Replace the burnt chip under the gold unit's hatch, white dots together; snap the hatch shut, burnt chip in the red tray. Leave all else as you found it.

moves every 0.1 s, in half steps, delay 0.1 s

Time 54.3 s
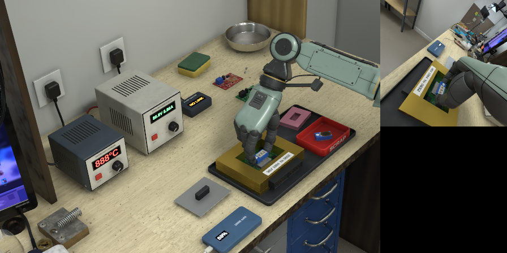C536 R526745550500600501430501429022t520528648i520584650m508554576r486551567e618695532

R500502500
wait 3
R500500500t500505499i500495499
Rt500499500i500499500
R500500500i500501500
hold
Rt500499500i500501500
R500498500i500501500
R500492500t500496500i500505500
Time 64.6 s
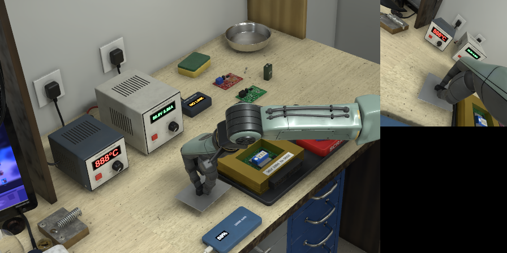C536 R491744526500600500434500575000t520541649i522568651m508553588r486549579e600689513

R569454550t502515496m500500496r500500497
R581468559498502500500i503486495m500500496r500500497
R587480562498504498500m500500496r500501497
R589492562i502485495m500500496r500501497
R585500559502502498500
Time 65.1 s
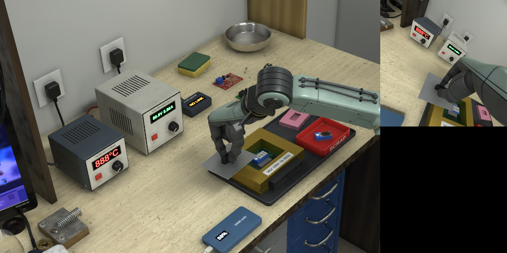C536 R509733538499600499436500577000t520543649i523568651m508553581r486549573e616695517

R572510553m500500497r500501497
R557516541500502500500m500501497r500501497
R534522524
R512524509m500501498r500501498
R502518502
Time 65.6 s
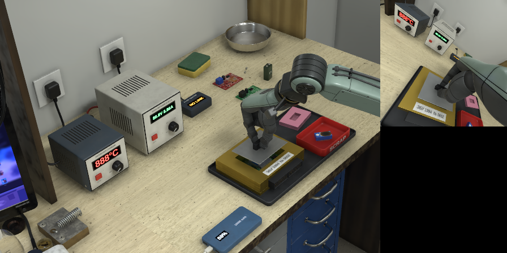C536 R526735550499600499437500578000t520543649i522568651m508554577r486551569e632698519

hold
hold
hold
hold
R498500498502502500500
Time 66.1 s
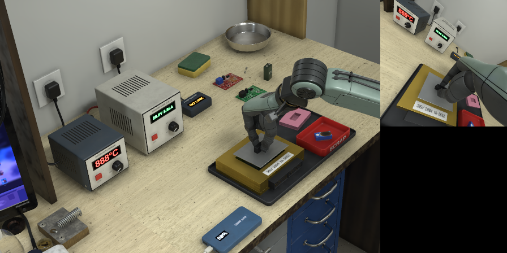C536 R527738551499600500437500578000t520543649i522568651m508554576r486551567e633698519

hold
R500502500504500501500
R500502500503500503500
R500502500503502503500
R500502500
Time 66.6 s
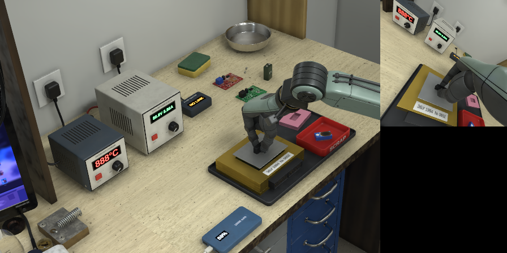C536 R526738551498600502438497578000t520543649i522568651m508554576r486551567e634698518

R500504498
R500506500
R500506500
R500506500
R500506500
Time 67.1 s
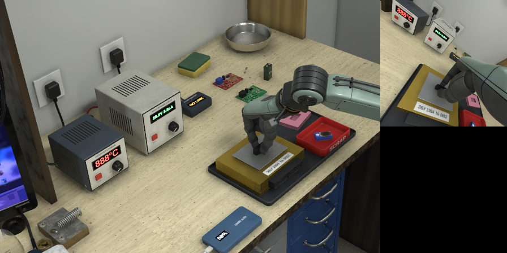C536 R526739551498600503438496579000t520543649i522568651m508554576r486551567e634698518

R500506500
hold
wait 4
R500508500
R500516500
R502522500
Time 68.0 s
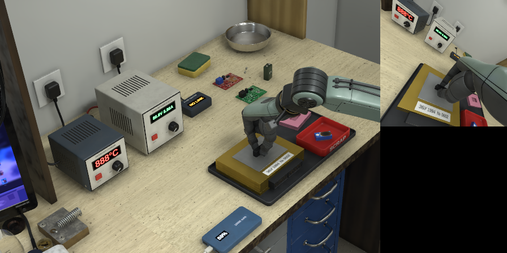C536 R526740551498600503438496579000t519543649i522568651m508554576r486551567e634698518

R502528500
hold
hold
hold
R500518500
R500510500
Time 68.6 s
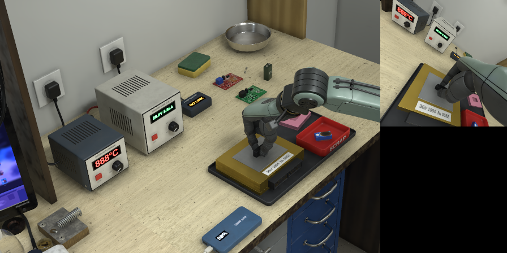C536 R526741550497600502438496579000t519543648i522568651m508554576r486551567e634698518

R500504500
R502498500502500500500
R502496500
R500494500
hold
R500494500
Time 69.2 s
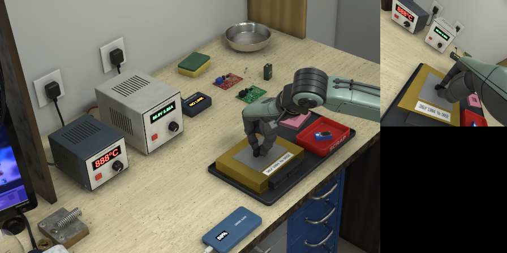C536 R526740551498600503438496579000t520543649i522568651m508554576r486551567e634699518

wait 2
R500496500t500507498i501492498
R500498500t500501500i500501500
Rt500499500
R502500500
Rt501499500i500501500
R500500500
R500486500t500495499i499505499m500500501r500500501
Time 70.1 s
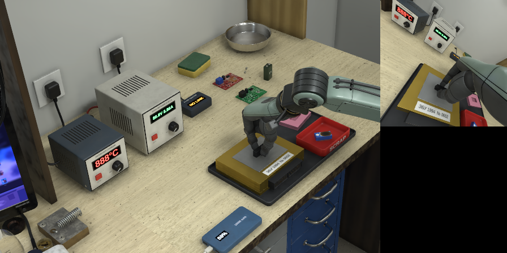C536 R526740551497600503438496579003t520540649i521570651m508554576r486551567e634698518

R502470498t500492499i499509499m500500502r500498506
R507448497t500490499i499511499m500498508r500499506
R513430495t500490500i499511500m500499505r500499506
R529422488t500490500i499510500m500499508r500499506
R545426481t500490500i499509500m500500506r500499506
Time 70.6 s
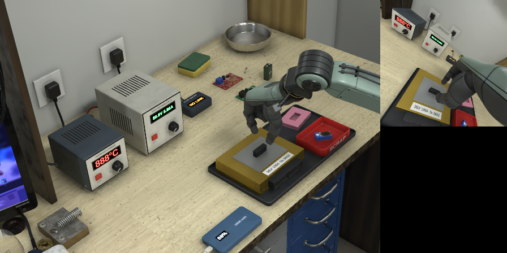C536 R528727550497600503438495579020t520529648i520583650m508553582r486550574e634698518

R554438479t500494500m500500506r500499504
R556450479
R545464483m500500502r500500501
R529480488
R514492493
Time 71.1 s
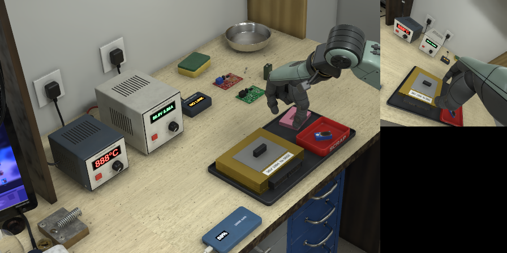C536 R541713545497600504438495579031t519521648i519590650m508552589r486549579e640699517

hold
R500500500
hold
hold
hold
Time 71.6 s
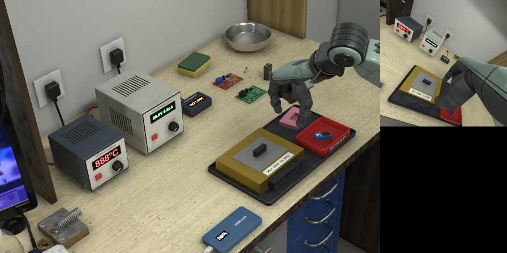C536 R542712544497600503438496579031t519521648i519590650m508552589r486549580e641699517

hold
hold
hold
hold
hold
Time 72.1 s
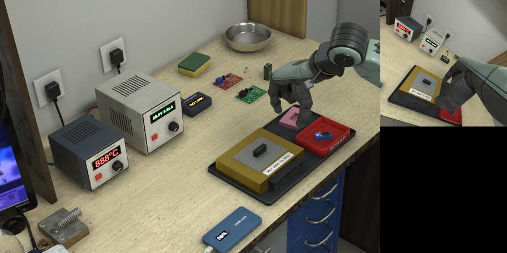C536 R542712544497600503438496579031t519521648i519590650m508552589r486549580e641699517

done
